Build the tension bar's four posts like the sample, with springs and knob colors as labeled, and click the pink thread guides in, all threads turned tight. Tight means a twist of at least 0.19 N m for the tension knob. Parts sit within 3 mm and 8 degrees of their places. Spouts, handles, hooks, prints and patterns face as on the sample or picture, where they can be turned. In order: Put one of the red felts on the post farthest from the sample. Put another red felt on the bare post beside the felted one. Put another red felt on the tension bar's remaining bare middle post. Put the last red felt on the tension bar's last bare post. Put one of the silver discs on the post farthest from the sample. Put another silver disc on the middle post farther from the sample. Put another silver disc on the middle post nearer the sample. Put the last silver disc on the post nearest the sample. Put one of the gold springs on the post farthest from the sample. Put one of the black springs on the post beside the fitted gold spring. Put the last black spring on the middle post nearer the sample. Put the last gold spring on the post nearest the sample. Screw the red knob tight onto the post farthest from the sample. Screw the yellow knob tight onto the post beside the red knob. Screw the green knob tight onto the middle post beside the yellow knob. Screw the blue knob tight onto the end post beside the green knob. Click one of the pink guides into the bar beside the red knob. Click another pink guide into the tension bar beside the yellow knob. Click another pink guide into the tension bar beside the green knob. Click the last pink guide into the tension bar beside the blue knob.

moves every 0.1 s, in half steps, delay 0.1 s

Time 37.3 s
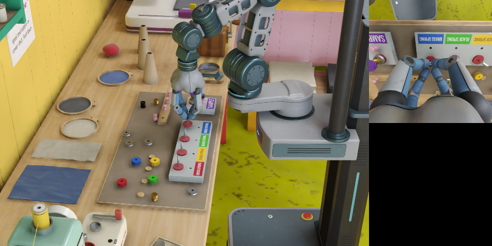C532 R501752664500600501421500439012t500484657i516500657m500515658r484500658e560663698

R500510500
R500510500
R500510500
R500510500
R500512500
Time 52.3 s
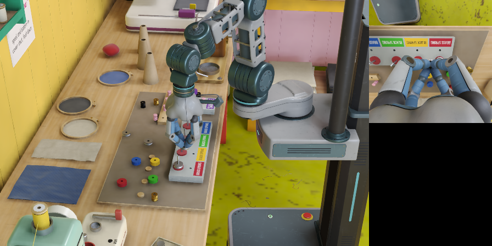C532 R497746622500600500421499439008t500486656i514500656m500512656r487500656e545662674

R494514534
R498508514
hold
hold
R500502500
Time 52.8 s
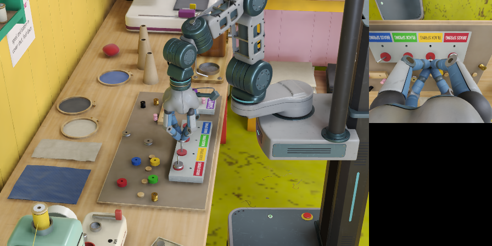C532 R496748628500600500421500439008t500486656i514500656m500512656r487500656e545662677

R500508500
R500510500
R498510499
R498510499
R500510500
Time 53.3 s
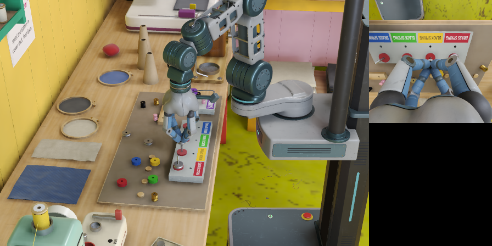C532 R496750628500600500421500439008t500486656i514500656m500512656r487500656e544662676

R502510501
R500510500
R500510500
R499510502
R499510502
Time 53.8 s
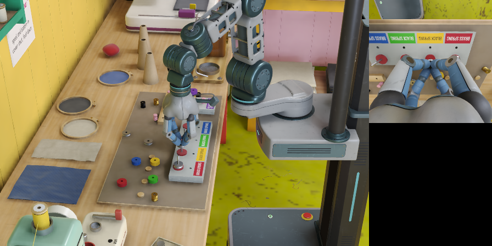C532 R496753628500600500421500439008t500486656i514500656m500512656r487500656e544662676

R500512500
R500512500
R500510500
R500510500
R500510500
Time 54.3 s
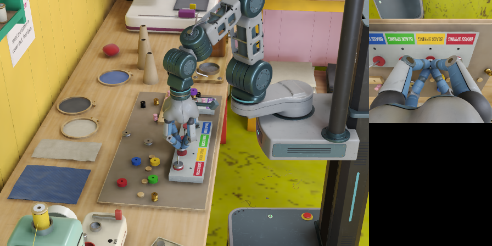C532 R496756628500600500421500439008t500486656i514500656m500512656r487500656e543662675

R500510500
R500510500
R500508500
hold
hold
